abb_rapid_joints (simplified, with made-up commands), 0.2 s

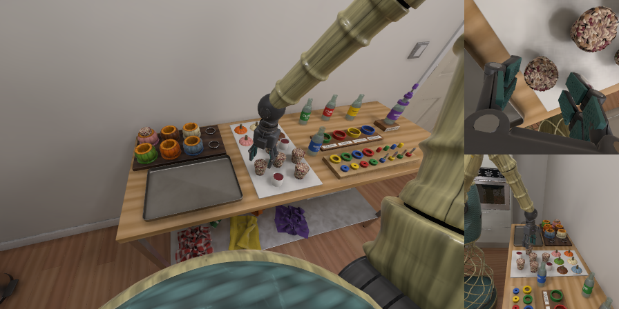R joints 152 23 6 129 -47 -32 83, 568 -279 98, 0 1 -100, -74 -68 0, 67. Torso joints 649. Base. Head -16 45. Camera 128 -23 620, 67 -20 -71, -28 -96 0
MoveAbsJ [151.9,23.1,5.6,128.5,-46.5,-32.0,83.1], v10, fine, tool0;
g_MoveTo 67.4;
Set_torso [649.3];
Set_base [0.0,0.0,0.0];
Set_head [-16.3,45.3];

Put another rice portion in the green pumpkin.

MoveAbsJ [151.8,23.0,5.6,128.6,-46.5,-31.9,83.2], v10, fine, tool0;
